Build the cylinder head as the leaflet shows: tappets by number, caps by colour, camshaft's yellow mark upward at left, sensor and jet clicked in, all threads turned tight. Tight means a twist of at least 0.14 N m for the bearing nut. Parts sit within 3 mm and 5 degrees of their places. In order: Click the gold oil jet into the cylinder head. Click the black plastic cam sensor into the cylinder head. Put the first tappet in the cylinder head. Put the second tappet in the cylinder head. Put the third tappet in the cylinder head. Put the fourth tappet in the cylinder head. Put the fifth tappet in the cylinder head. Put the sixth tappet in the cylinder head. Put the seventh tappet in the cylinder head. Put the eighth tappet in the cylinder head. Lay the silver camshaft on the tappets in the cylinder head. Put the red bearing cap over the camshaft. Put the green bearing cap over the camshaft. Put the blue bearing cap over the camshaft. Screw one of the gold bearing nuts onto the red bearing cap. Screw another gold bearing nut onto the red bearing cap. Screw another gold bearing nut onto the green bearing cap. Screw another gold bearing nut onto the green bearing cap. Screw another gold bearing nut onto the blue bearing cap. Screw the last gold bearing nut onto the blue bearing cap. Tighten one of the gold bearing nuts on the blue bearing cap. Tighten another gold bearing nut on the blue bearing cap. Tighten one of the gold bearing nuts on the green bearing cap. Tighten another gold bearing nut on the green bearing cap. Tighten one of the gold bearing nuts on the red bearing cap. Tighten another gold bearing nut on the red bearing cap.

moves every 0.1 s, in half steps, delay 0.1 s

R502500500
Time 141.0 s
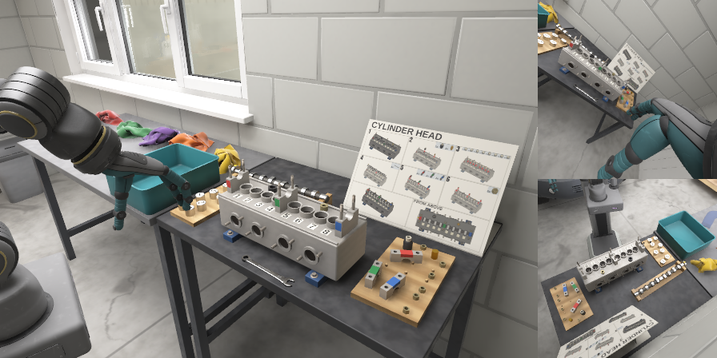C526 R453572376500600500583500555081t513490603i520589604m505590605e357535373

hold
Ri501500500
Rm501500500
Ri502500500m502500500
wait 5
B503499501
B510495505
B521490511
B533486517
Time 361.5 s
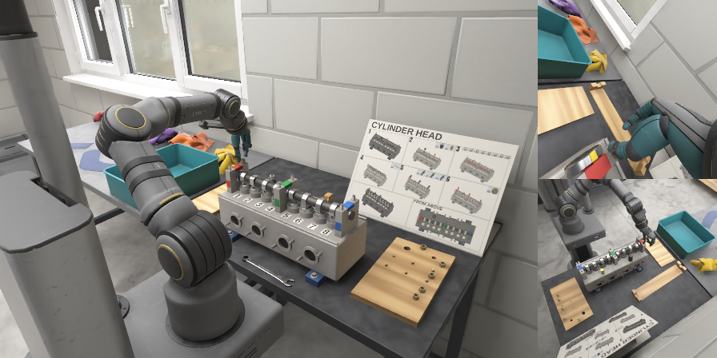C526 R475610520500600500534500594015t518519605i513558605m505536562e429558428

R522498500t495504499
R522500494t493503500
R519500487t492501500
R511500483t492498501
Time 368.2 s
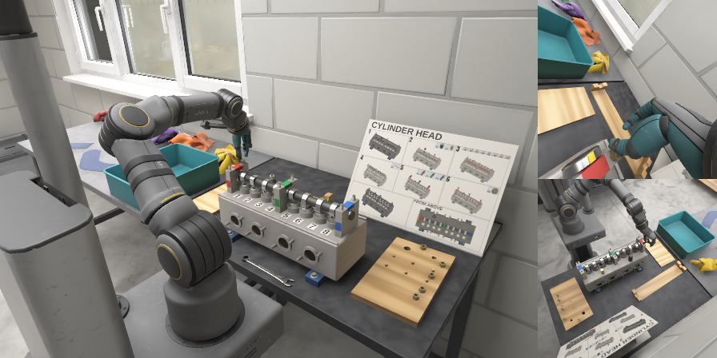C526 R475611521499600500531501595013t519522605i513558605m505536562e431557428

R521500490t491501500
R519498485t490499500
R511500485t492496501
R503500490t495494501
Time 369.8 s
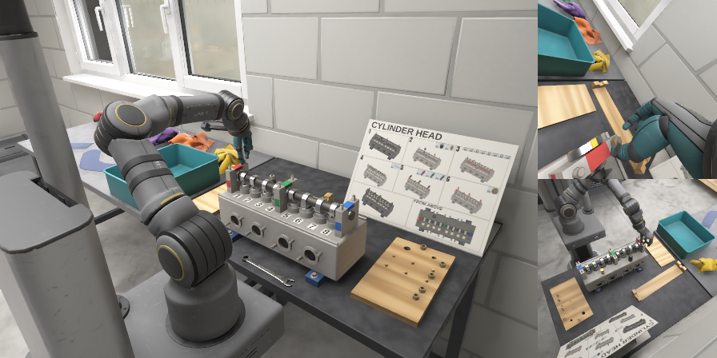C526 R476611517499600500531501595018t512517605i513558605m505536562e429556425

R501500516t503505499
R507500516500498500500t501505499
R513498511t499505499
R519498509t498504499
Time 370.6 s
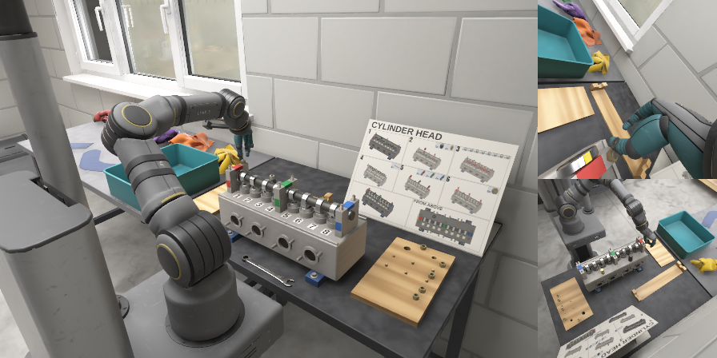C526 R477611521499600500530501595010t520524604i513558605m505536562e431557428

R509500485t492496500
R503500490t496495501
R501500492t501497501
Rt503498501
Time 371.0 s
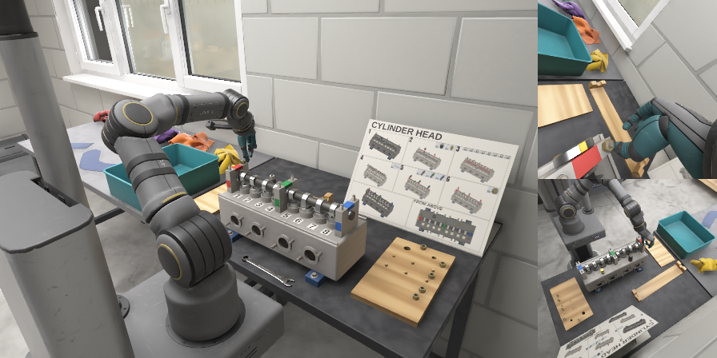C526 R479611518499600500530500595013t509522604i513558605m505536562e431555427

R500498494
R500500494t503499500
R497500492t503500500
R493498492t504500500
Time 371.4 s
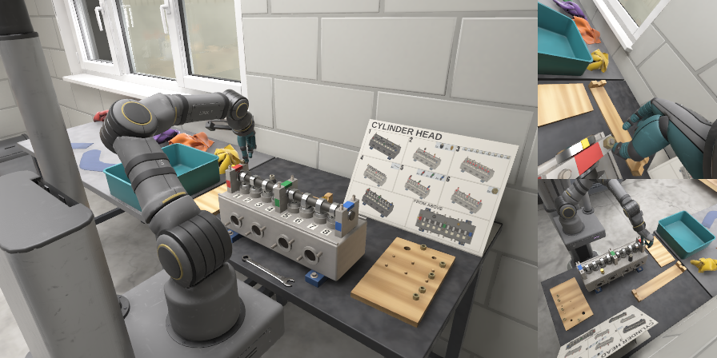C526 R478611518500600500530500595014t511521605i513558605m505536562e431555427

R490498495
R486498497
R484500503
R482500507t506500500
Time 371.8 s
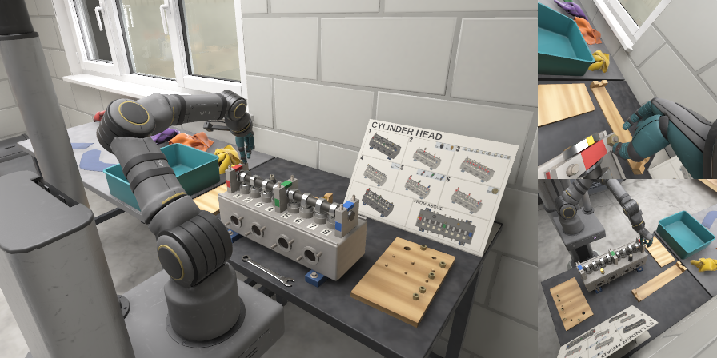C526 R477611516499600500530500595015t510520605i513558605m505536562e430555425

R487500511
R495498512t505504499
R503498514t502506499
R507500516e503512514
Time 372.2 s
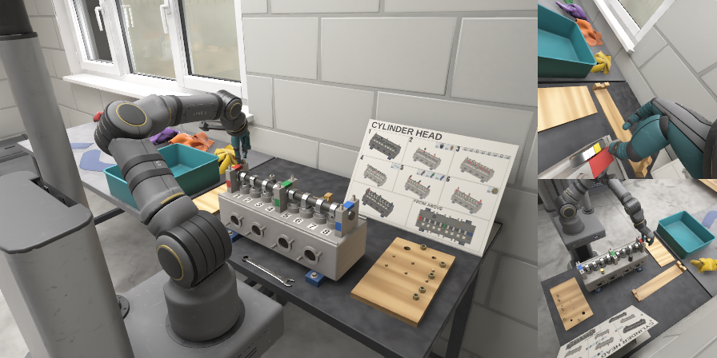C526 R474611518499600500530501595016t517519605i513558605m505536562e430556426

R513500513500498500500t498504499e505510516
R519500509t497503499
R520498503t496501500
R520500497t494500500
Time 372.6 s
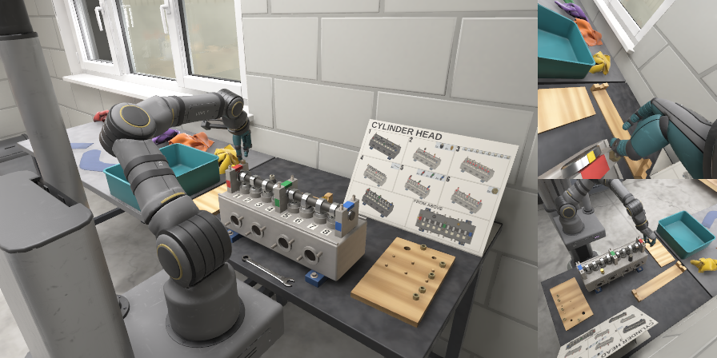C526 R475611521499600499529501596011t518523604i513558605m505536562e430557428

R519500491t492499501
R519500485t490498500
R517500485t488496501
R513500487t486493501
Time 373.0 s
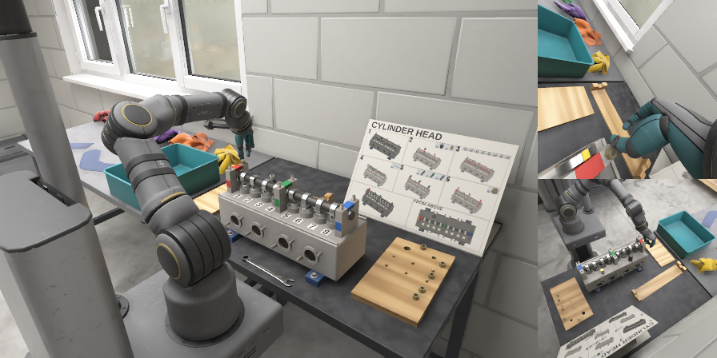C526 R477611520499600500529501596008t521527603i513558605m505536562e431556428

R503500490t490491501
R497498492t499496500
R500498494t504499500
R502500494
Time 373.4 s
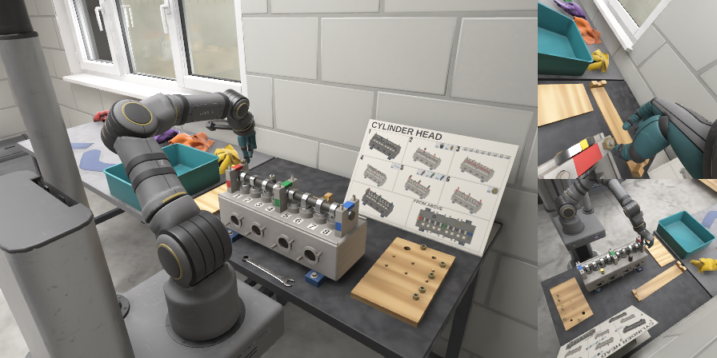C526 R478611518500600500529501596015t508520604i513558605m505536562e431555427

Rt504501500
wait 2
Rt502501501
hold
R500498500t503500501
hold
Rt503500500
hold
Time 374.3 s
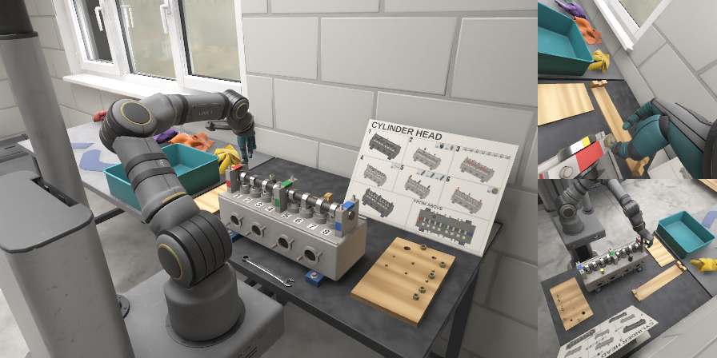C526 R478611517500600499529501596014t512521605i513558605m505536562e431555427

Rt504501499
hold
R500498498
R496498496
R492498495
R488498495t504500500
R484498497
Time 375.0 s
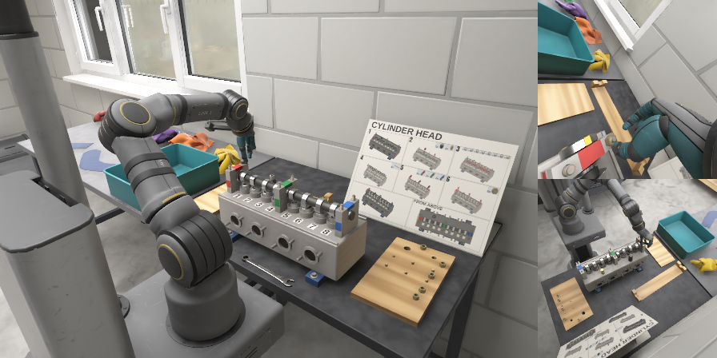C526 R478611517500600499529501596012t511522604i513558605m505536562e431555426

R482498501t506498501
R480500507
R487502513t506502500
R493502515t504504500
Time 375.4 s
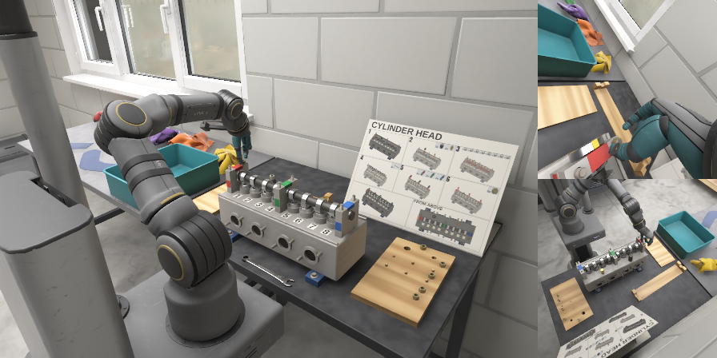C526 R474611518500600499529501596016t516519605i513558605m505536562e429555425

R503500514t501504500
R509498513t499503500
R513498511t496501500
R517500509500498500500t495499500
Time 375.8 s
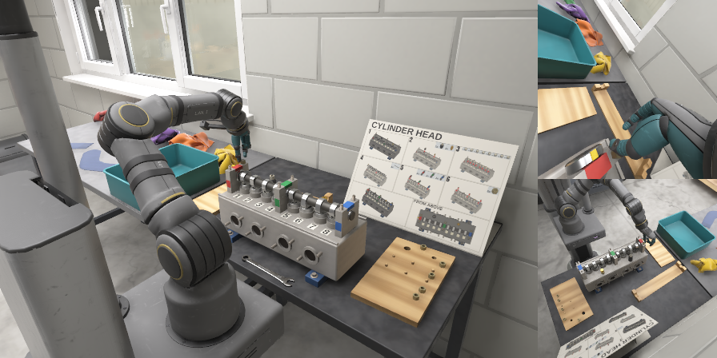C526 R475611520500600499529501596013t517522605i513558605m505536562e430556427

R518500503
R522500498t494499499
R521498490t491499499
R521498486t489499499
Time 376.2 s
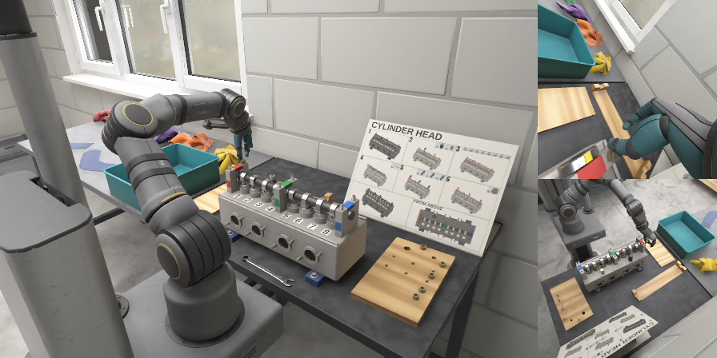C526 R476611521499600499528501596014t521521604i513558605m505536562e431556428

R504500500500500500500t486499500
hold
Rt483497500
Rt483499499
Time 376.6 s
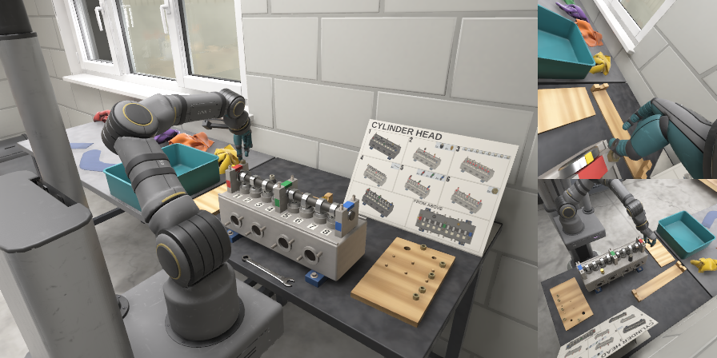C526 R475611521499600499529501596013t518521604i513558605m505536562e431556428

Rt483499499
Rt482499498
R514492495
R514482493t482499498
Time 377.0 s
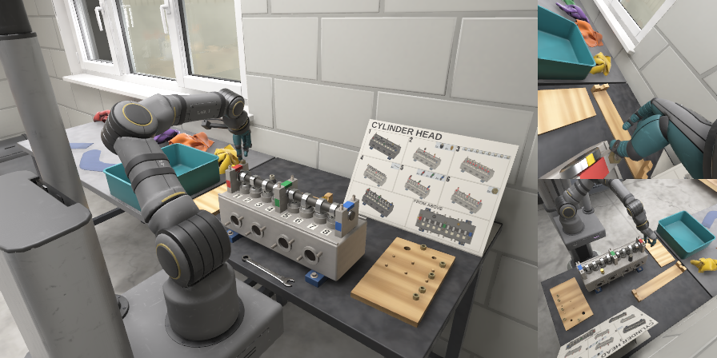C526 R475611521499600499529501596014t516521604i513558605m505536562e431556428

R515474483t482499498
R514472467t481499498
R505484464t494498499
R500490472t509500501
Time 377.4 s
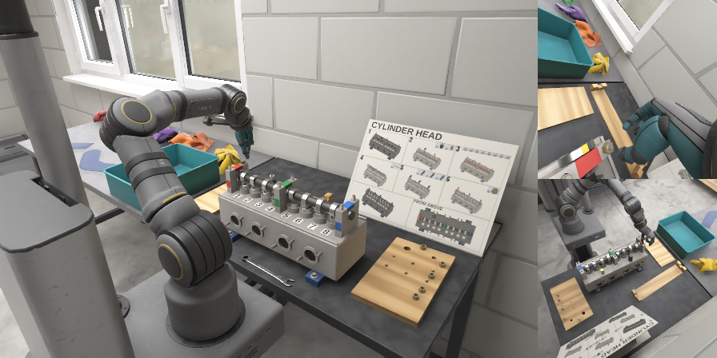C526 R477607516499600500529501596014t499521603i513558605m505536562e431553425

R501496482t513500502
R503496488
hold
R502500498t502500500
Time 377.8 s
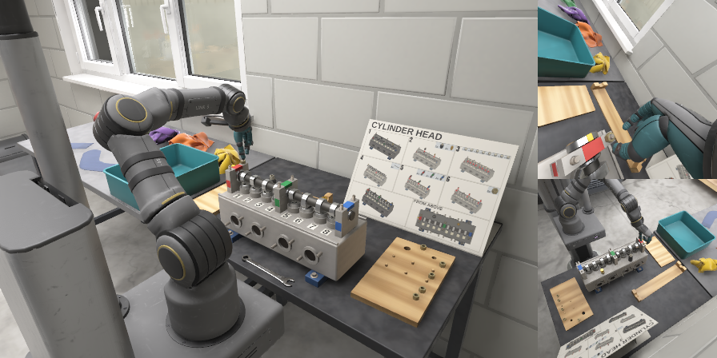C526 R477606514499600499528501596014t512521605i513558605m505536562e431552422

R502502500
hold
R502502498
R502502498
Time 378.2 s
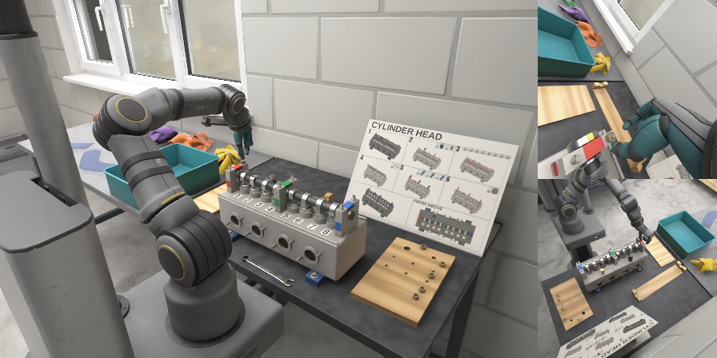C526 R477607514499600499528501596014t512521604i513558605m505536562e431552422

hold
R502500500
R502500500
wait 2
R502484500t500496500i500504500
R508468497
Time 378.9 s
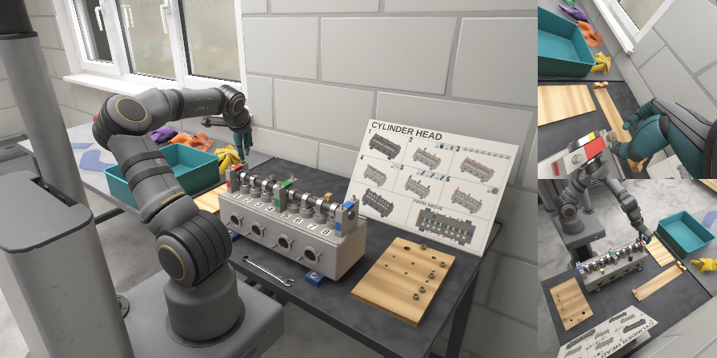C526 R476607514499600499528501596014t512520604i513558605m505536562e431552422

R531458486500504500500e508494497
R562466473500510500500e514490499
R589492461500520500500e516494505
R607520454500528500500e519496513
